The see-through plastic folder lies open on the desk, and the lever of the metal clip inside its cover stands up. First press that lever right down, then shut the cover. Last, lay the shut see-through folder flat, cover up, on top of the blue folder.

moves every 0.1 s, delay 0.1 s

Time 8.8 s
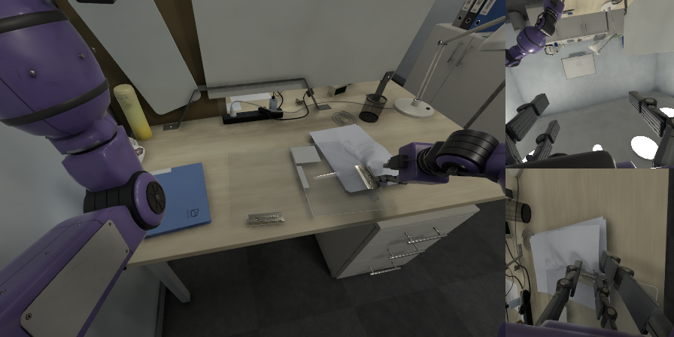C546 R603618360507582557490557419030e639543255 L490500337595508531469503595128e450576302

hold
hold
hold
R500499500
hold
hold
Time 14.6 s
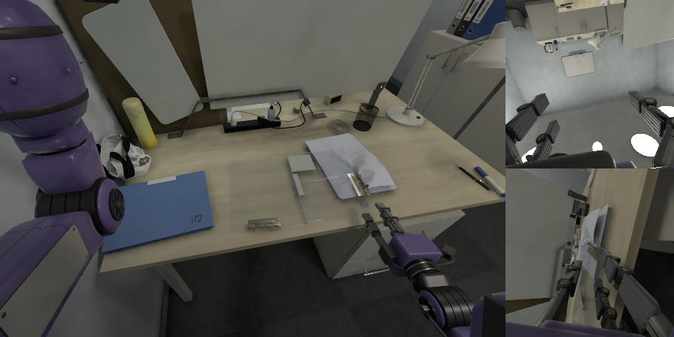C546 R592638333498519598503598481030e592610190 L489501341595509531469503595128e432577300

R499511492507500499500
R498504497
hold
R500500500
hold
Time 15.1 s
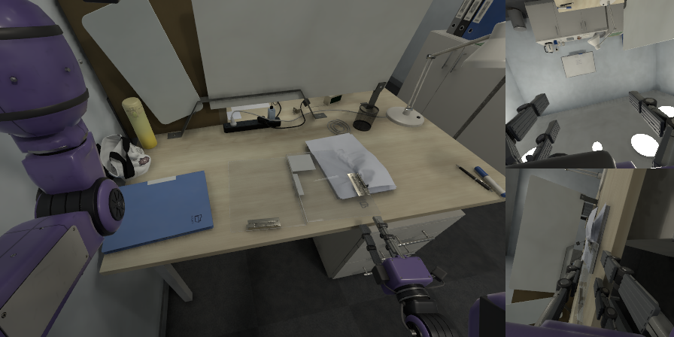C546 R591643328498506600504600494030e592609188 L489501341595509531469503595128e432577300

R500501507500500501500
R499501515501500501500e506505515
R498500521502500501500
R498500522502500500500
R498499518503499497500e506506518
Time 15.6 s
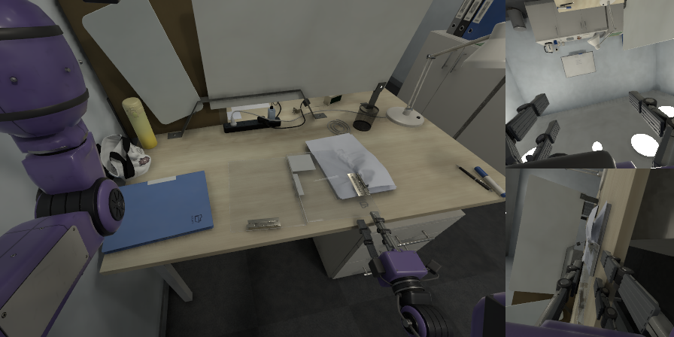C546 R591643334498505600503600495030e594611193 L489501341595509531469503595128e432577300

R498497513505499493500e509502515
R499498507504500494500e505501509
Re501501503
R500499500500500499500
R500499500500500499470
